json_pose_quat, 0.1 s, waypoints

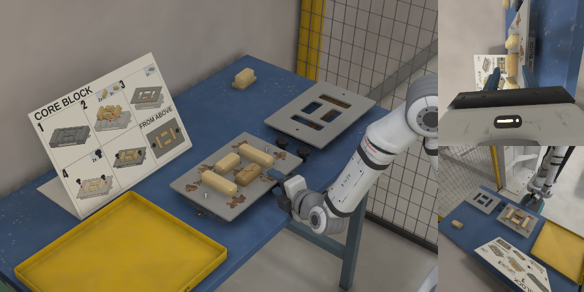R 570 31 89, 89 -40 -22, -28 -8 -96, 48. Base. Camera -79 1100 1124, 49 -64 -59, -79 -61 -1
{"arm": {"position": [0.570, 0.031, 0.089], "rotation": [0.288, -0.486, 0.613, -0.552], "gripper": 0.048}, "base": [0.000, 0.000, 0.000]}

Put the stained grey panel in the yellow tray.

{"arm": {"position": [0.568, 0.045, 0.073], "rotation": [0.350, -0.484, 0.610, -0.520]}}
